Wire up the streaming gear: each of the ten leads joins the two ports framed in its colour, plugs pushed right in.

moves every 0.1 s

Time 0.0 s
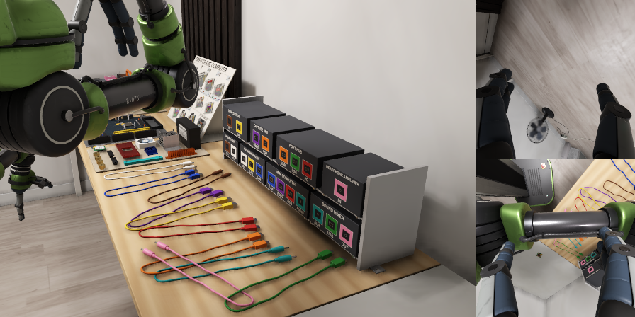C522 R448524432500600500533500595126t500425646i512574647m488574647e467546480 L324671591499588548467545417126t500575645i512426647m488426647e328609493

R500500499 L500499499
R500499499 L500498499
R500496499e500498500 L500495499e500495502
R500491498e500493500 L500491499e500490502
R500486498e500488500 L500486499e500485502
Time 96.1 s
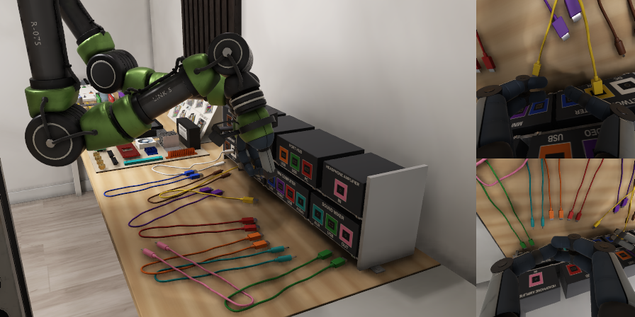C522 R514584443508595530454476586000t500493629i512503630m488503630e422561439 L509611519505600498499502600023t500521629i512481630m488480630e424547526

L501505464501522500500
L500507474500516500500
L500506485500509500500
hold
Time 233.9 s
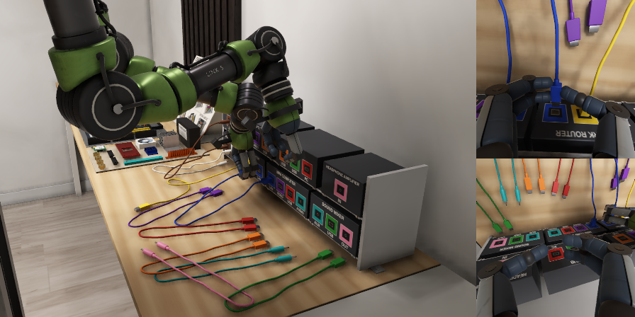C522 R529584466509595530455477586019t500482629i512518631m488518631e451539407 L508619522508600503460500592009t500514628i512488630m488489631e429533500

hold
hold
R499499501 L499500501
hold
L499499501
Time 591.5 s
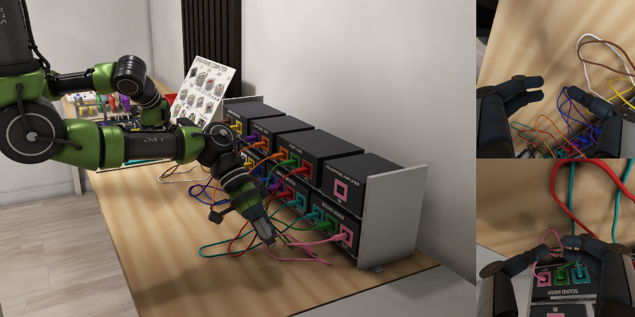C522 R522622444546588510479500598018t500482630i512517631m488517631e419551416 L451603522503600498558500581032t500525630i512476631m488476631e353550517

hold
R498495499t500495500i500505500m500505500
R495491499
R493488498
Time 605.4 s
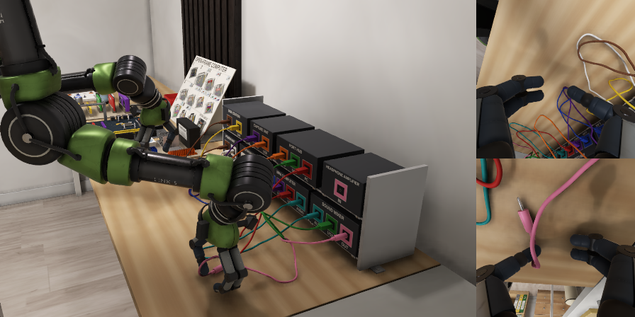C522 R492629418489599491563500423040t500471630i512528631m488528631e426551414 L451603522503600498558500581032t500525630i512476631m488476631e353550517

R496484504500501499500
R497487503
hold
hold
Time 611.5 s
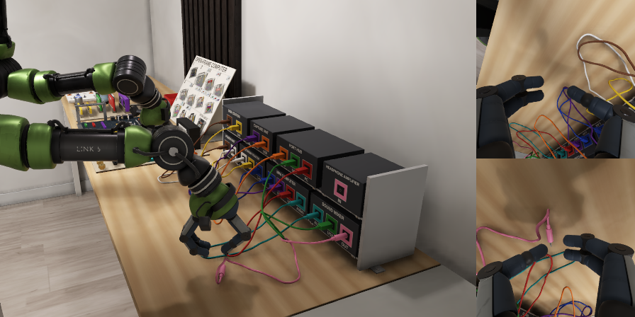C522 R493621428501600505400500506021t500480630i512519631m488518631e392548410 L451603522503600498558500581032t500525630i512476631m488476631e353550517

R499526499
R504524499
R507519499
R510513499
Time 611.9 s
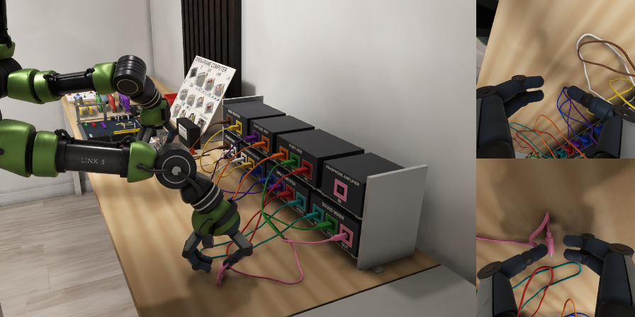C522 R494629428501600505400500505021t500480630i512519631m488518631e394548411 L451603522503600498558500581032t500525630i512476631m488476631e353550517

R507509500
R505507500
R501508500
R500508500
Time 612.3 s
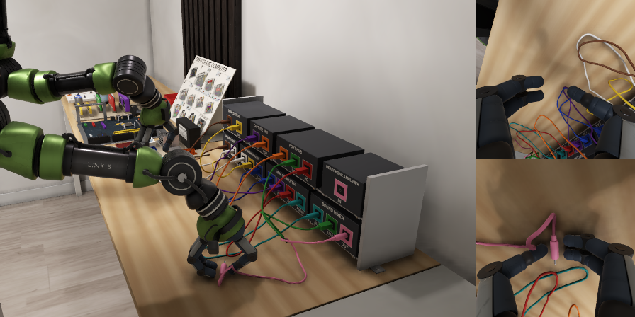C522 R496631428501600505400501505021t500480629i512519631m488518631e397549411 L451603522503600498558500581032t500525630i512476631m488476631e353550517

hold
hold
hold
Rt500503501i500496500m500496500
Rt500504501i500495500m500495500
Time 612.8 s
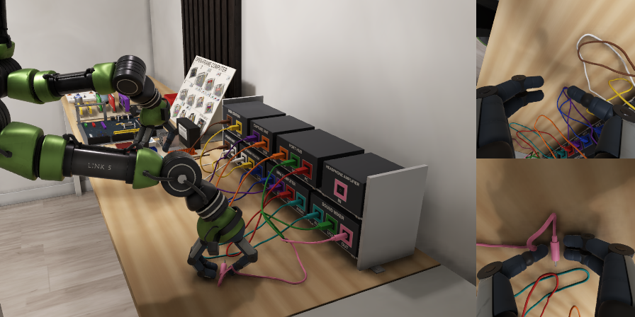C522 R497632428501600505400501505019t500481629i512518630m488518631e398549411 L451603522503600498558500581032t500525630i512476631m488476631e353550517

Rm500495500
R497502500500500501500t500504501i500495500m500495500
Rt500504501i500495500m500495500
Rt500504501i500495500m500495500
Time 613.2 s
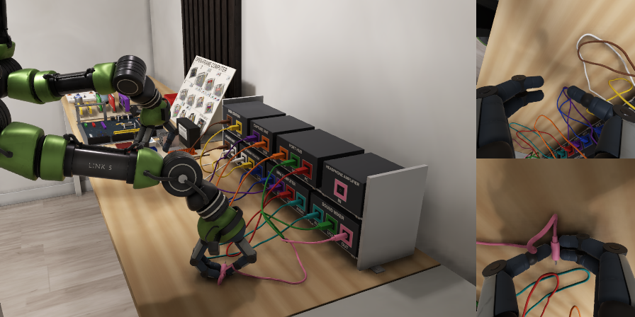C522 R497632428501600505400501505009t500486629i512513631m488512631e398549411 L451603522503600498558500581032t500525630i512476631m488476631e353550517

Rt500500501i500499500m500499499
Rt500505497i500496498m500495497
Rt500510494i500492496m500492495
R498502499t500512492i500490494m500490494
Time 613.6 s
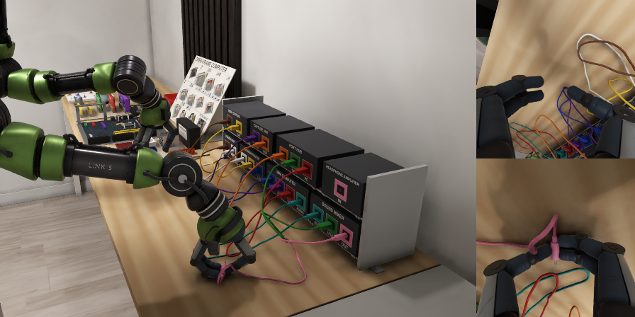C522 R497632428501600505400501505007t500487628i512511631m488511631e398549411 L451603522503600498558500581032t500525630i512476631m488476631e353550517

R498501499i500491495
Rt500511494
hold
hold
R499497500
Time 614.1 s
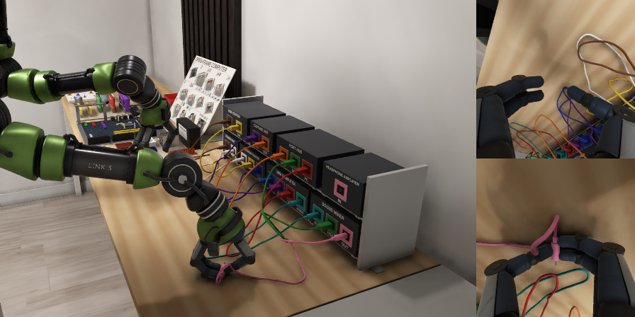C522 R496632428501600505400500505005t500488627i512511630m488510630e398549411 L451603522503600498558500581032t500525630i512476631m488476631e353550517

R499493500500502500500
R501489500500504500500t500509496i500492497m500492496
R502486499500506500500t500507497i500494497m500493497
R504485498500506500500
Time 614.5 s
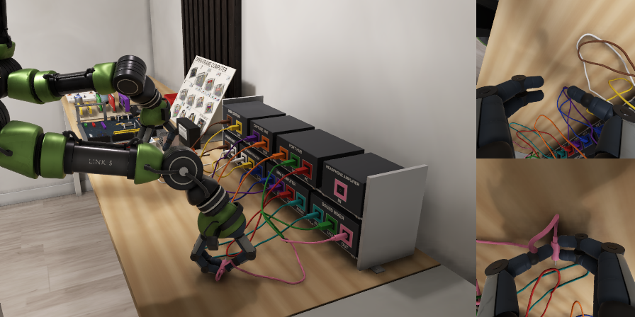C522 R497628428501600505401500510006t500488628i512511631m488510631e397549411 L451603522503600498558500581032t500525630i512476631m488476631e353550517

R505486498500506500500
R505488498500505500500
R504491498
hold
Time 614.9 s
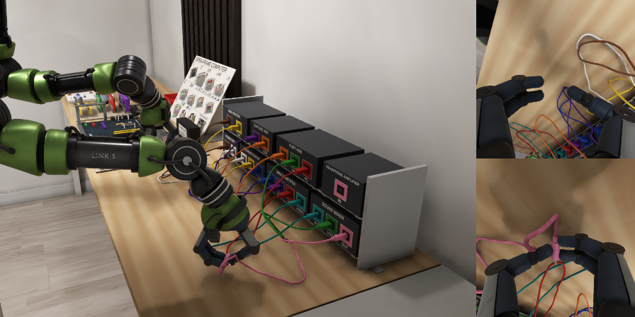C522 R499625427501600505401500515006t500488628i512511631m488510631e398549411 L451603522503600498558500581032t500525630i512476631m488476631e353550517

R501497499
hold
hold
hold
R504493500506503499500
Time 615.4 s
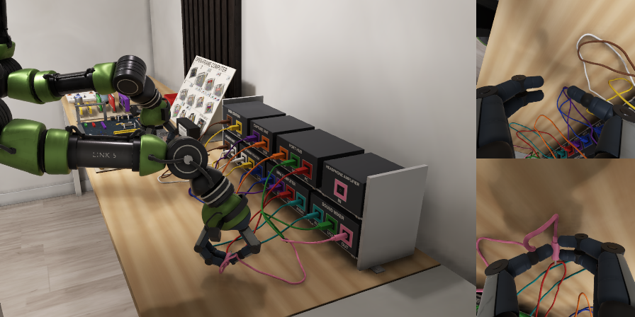C522 R499624427501600505401500515006t500488628i512511631m488510631e398549411 L451603522503600498558500581032t500525630i512476631m488476631e353550517

R509485499512506498500
R517473499517511497500
R523466500518515497500
R529461502516520497500
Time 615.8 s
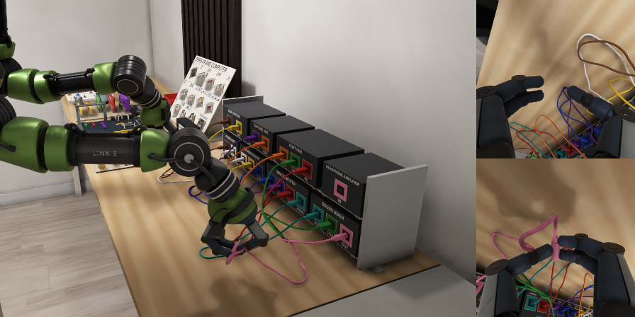C522 R503619427504598518403500523006t500488628i512511631m488510631e399550413 L451603522503600498558500581032t500525630i512476631m488476631e353550517

R532460505514524497500
R534461507509527499500
R537463510504529501500
R540467513497529506500
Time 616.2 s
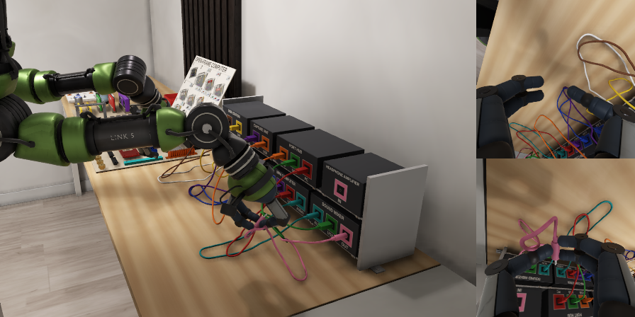C522 R516604430514594530415496553006t500488628i512511631m488510631e407551414 L451603522503600498558500581032t500525630i512476631m488476631e353550517

R543470516492528510500t500508495i500493496
R546475519490527514500t500507496
R548482522489524516500t500508495i500492496m500492495
R546490522490520516500t500507496i500493497m500493496
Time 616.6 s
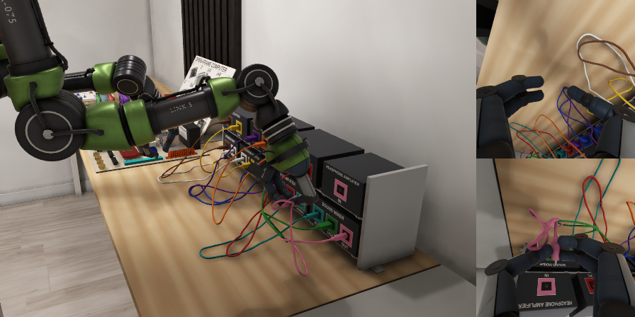C522 R531596435508598517438492578005t500488628i512511631m488510631e433550419 L451603522503600499558500581032t500525630i512476631m488476631e353550517

R541496521491515515500t500508495i500492496m500492495
R531501516494509511500t500509494i500491495m500491495
R522504512t500509495i500492496m500492496
R512504506t500507496i500493496m500493496
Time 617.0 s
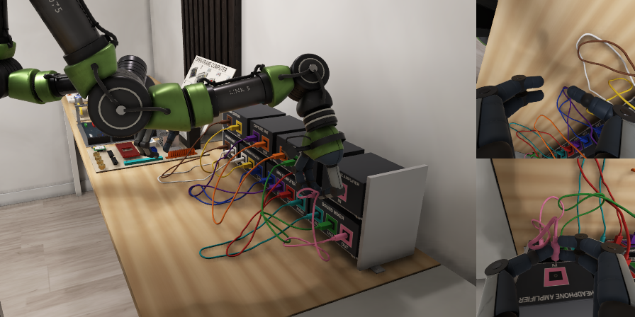C522 R544596442496600508450491586005t500489628i512511631m488510631e454543427 L451603522503600498558500581032t500525630i512476631m488476631e353550517

hold
hold
hold
hold
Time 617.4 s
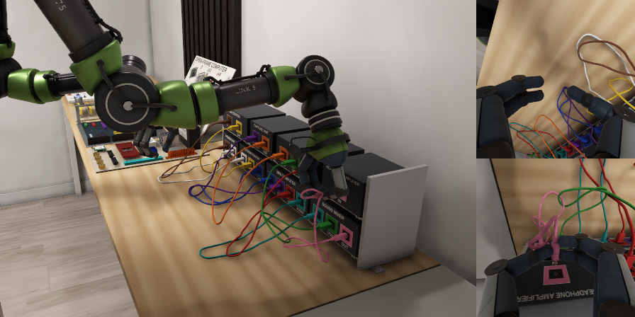C522 R545596442496600508450491586005t500488628i512511631m488510631e456542427 L451603522503600498558500581032t500525630i512476631m488476631e353550517

R502499501
R504499503
R507499504499500500500
R508499504
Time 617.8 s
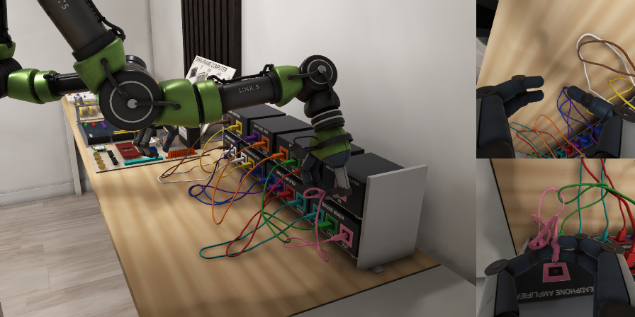C522 R547596443495600507450491586005t500488628i512511631m488510631e458541428 L451603522503600498558500581032t500525630i512476631m488476631e353550517

R507499504
R506499503
R505499503
R505498502
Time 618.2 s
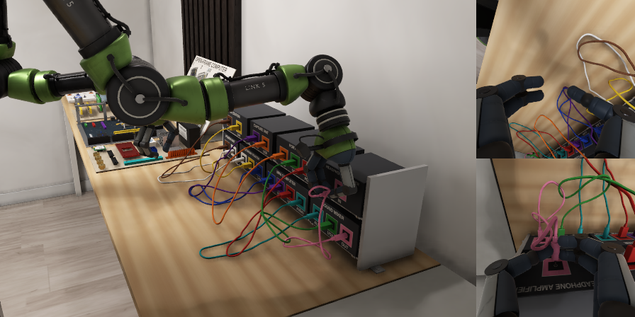C522 R549596444495600507450492586005t500488628i512511631m488510631e460539429 L451603522503600498558500581032t500525630i512476631m488476631e353550517

R505499502
R505499503
Rt500508496m500492496
Rt500509495i500492496
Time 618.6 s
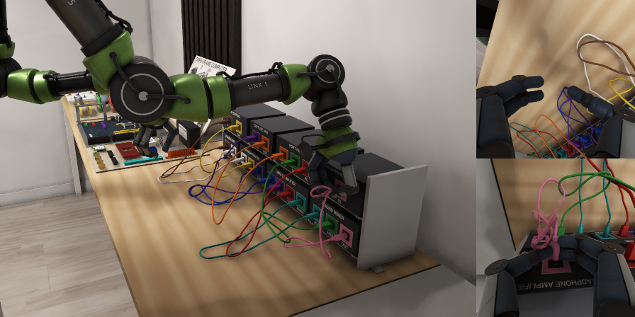C522 R550596445495600507450492586005t500488628i512511631m488510631e462538430 L451603522503600498558500581032t500525630i512476631m488476631e353550517

Rt500510494i500491495m500491495
Ri500490495m500490495
hold
Rt500510494
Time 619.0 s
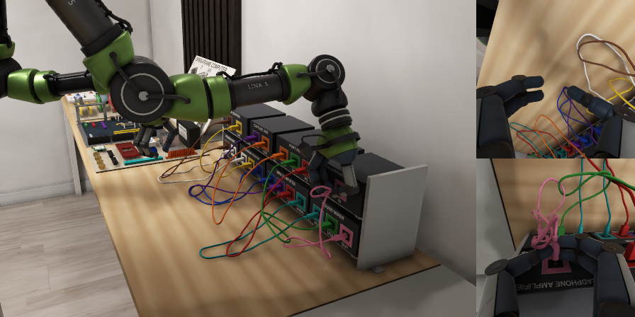C522 R550597445495600507450492586005t500489628i512511631m488510631e462538430 L451603522503600498558500581032t500525630i512476631m488476631e353550517

R503498501t500516489i500485491m500486491
R505498502t500521482i500481487m500481487
R507498503
R508498504t500520484i500480487m500480487
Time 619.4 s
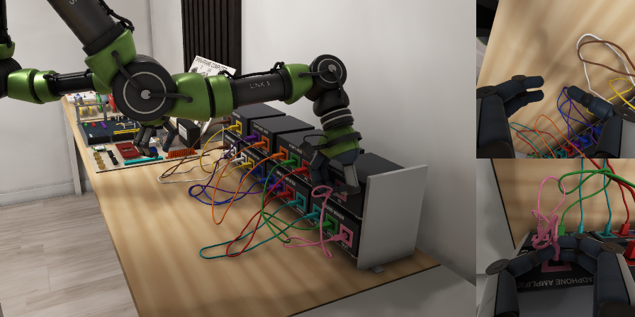C522 R551597445495600507450492586002t500491625i512511631m488510630e463538430 L451603522503600498558500581032t500525630i512476631m488476631e353550517

R508497504t500518487
R510497505
R512497506
R514496507
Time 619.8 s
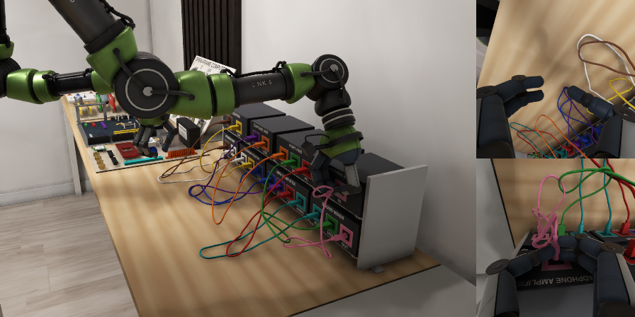C522 R552596445495600507450492586002t500491625i512511631m488510630e464537430 L450603522503600499558499581032t500525630i512476631m488476631e353550517

R516496508
R516497508
R516497508
hold
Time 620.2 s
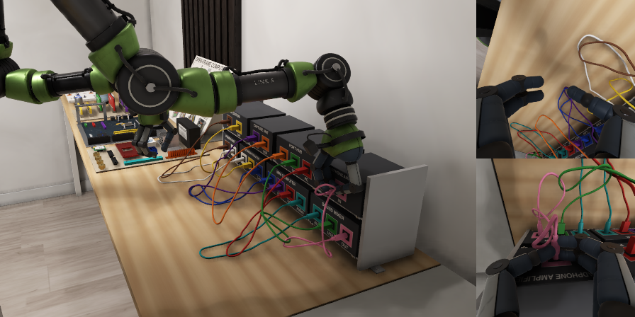C522 R553596446494600507450491586002t500491625i512511631m488510631e466536431 L450602521503600499558499581032t500525630i512476631m488476631e353550517

hold
hold
R506499503
R498501499t500515490i500485491m500485491
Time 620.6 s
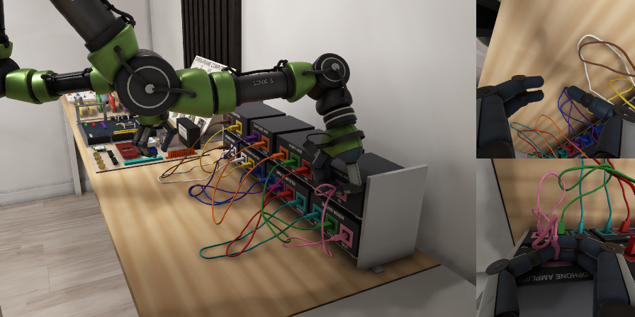C522 R553596446496600507450492586002t500491626i512511630m488510631e466536431 L450602521503600499558499581032t500525630i512476631m488476631e353550517

R497501499t500505497i500494497m500494497
R497501500t500499500i500501500m500501500
Rt500498500i500502500m500502500
Rt500497500i500503500m500503500
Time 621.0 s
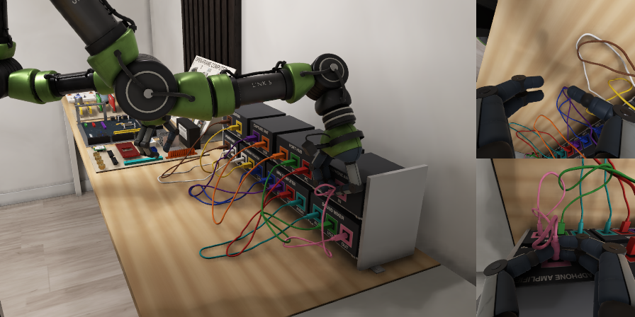C522 R552596446496600507450492586006t500489625i512513631m488511631e464538430 L451603522503600498558500581032t500525630i512476631m488476631e353550517

Rt500496501i500504500m500504500
Rt500492503i500506500m500508500
Rt500491504i500504500m500508500
Rt500492503m500507499
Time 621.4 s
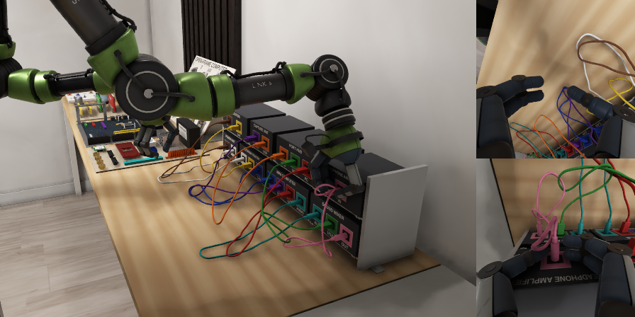C522 R552597446495600507450492586018t500482628i512518631m488518631e464538430 L451603522503600498558500581032t500525630i512476631m488476631e353550517

Rt500498502m500501500
R499498499t500501501m500499500
R498492499t500502500m500498500
R498484499t500496500i500505500m500504500
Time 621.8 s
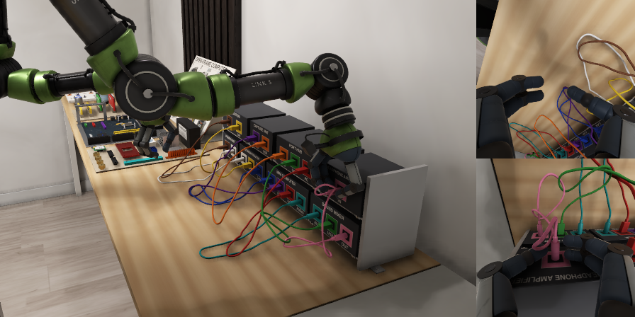C522 R552596446495600507450492586021t500480630i512518631m488519631e463538430 L451603522503600498558500581032t500525630i512476631m488476631e353550517

R497473499t500487500i500514500m500513500
R496464498t500485503i500515503m500515503
R495458498
R492455497
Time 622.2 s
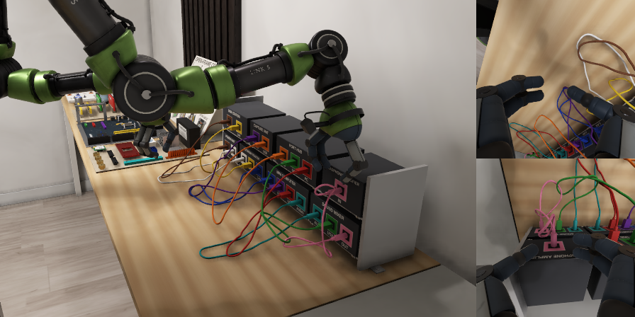C522 R551583445496600507450492586050t500466632i512533634m488533633e463538430 L451603522503600498558500581032t500525630i512476631m488476631e353550517

R486457494
R478462490i500501500
R469470485
R463477483
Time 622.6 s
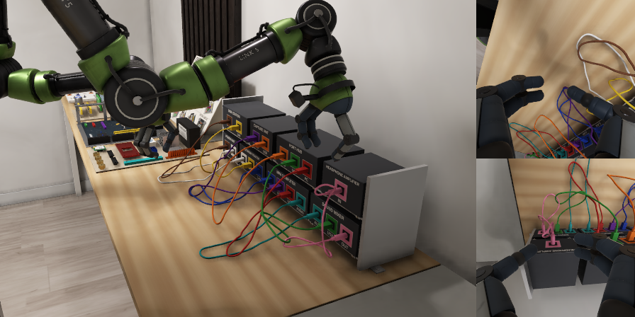C522 R545572442496600507450492586052t500465632i512534634m488534634e459540428 L451603522503600498558500581032t500525630i512476631m488476631e353550517

R462483483
R465486485
R472489488
R479492490
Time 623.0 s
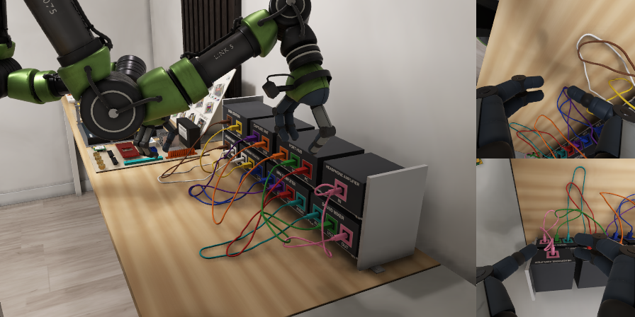C522 R532566436496600507450492586052t500465633i512534634m488534634e451544425 L451603522503600498558500581032t500525630i512476631m488476631e353550517

R487495494
hold
R498498499
hold
hold
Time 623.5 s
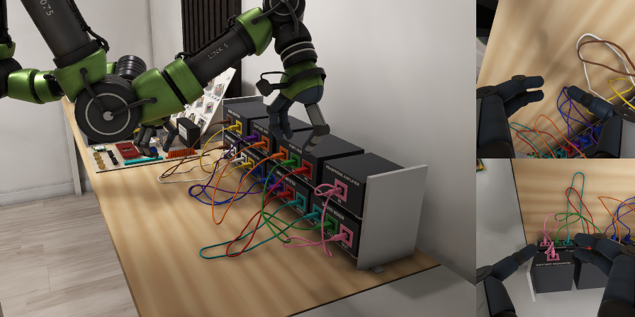C522 R530566435495600507450492586052t500465633i512534634m488534634e449545424 L451603522503600498558500581032t500525630i512476631m488476631e353550517

R497504500501505500500t500492511i500509511m500509511
R494509500502511500500t500483513i500513512m500513512
R490516500504520496500t500478510i500523510m500523510
R487520500506527492500t500478504i500522504m500522504
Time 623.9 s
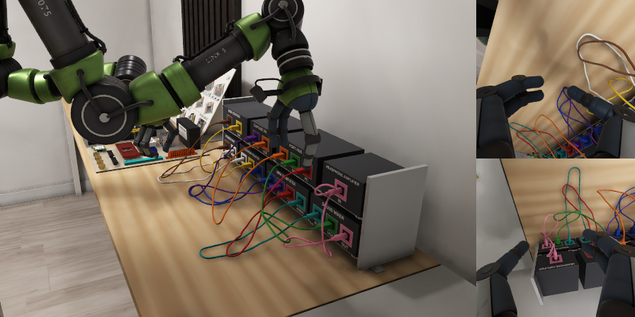C522 R529569435499599510464490593090t500446645i512553646m488553646e448546424 L451603522503600498558500581032t500525630i512476631m488476631e353550517

R486522500510532487500
R486522500512534485500
R486521499515536485500i500502500
R487519499517537487500
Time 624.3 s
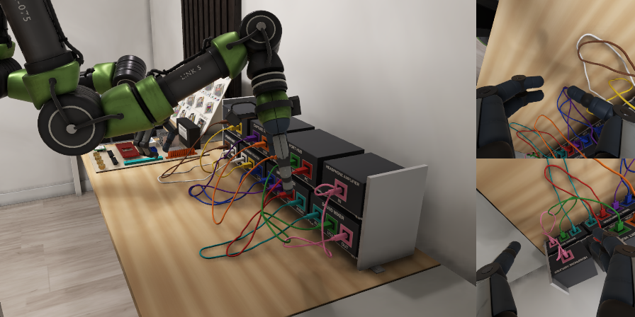C522 R525577436522595521500478598112t500435645i512564647m488564647e436549420 L451603522503600498558500581032t500525630i512476631m488476631e353550517

R488518500519537489500
R489517500519537490500
R490518500519537492500
R490518500520538494500
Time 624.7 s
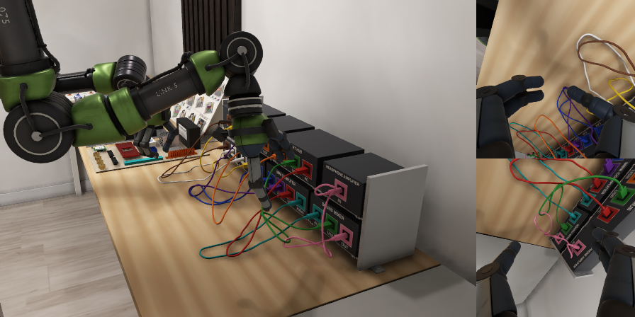C522 R522583436543586527537456582112t500435645i512564647m488564647e424551417 L451603522503600498558500581032t500525630i512476631m488476631e353550517

R492519501519538496500
R494521502518538499500
R498526503514533504500
R503530505510527508500
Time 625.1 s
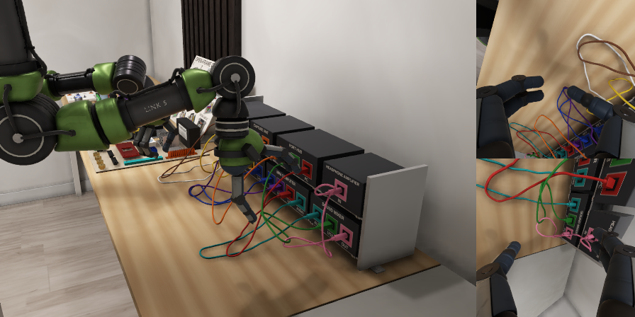C522 R521591437554581523566443549112t500435645i512564647m488564647e419551415 L451603522503600498558500581032t500525630i512476631m488476631e353550517

R509534506505517511500
R513535507501509513500
R514533507498504514500
R513529506497501514500
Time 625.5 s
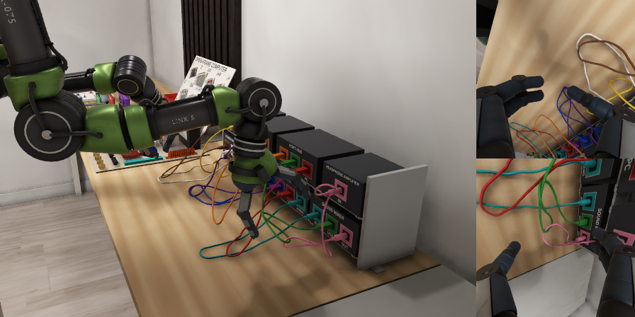C522 R525603439543588518579453540112t500435645i512564647m488564647e428551417 L451603522503600498558500581032t500525630i512476631m488476631e353550517

R510523505497501514500
R507516503498501513500
R504509502
R501503501499500504500
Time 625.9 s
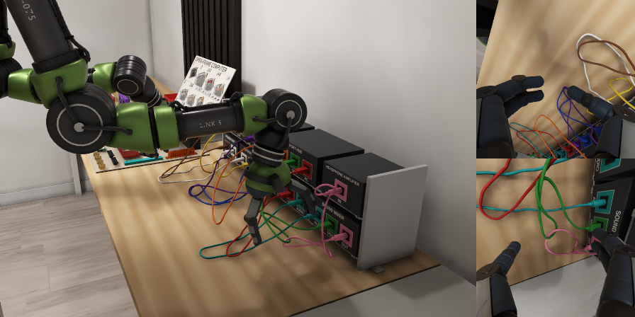C522 R527609440532594515585465540112t500435645i512564647m488564647e440548420 L451603522503600498558500581032t500525630i512476631m488476631e353550517

R500500500
hold
hold
hold
R501505501
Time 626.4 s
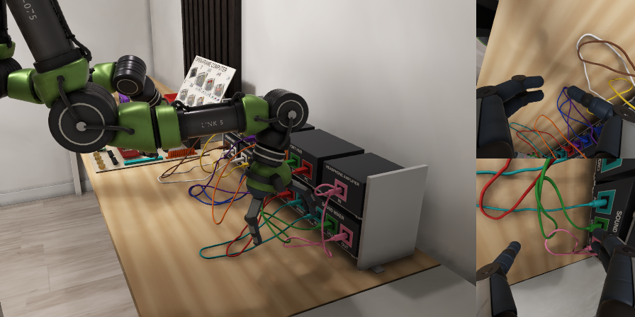C522 R527609440531594515585466540112t500435645i512564647m488564647e441548420 L451603522503600498558500581032t500525630i512476631m488476631e353550517

R503511502
R505517502
R506520503
R506520503
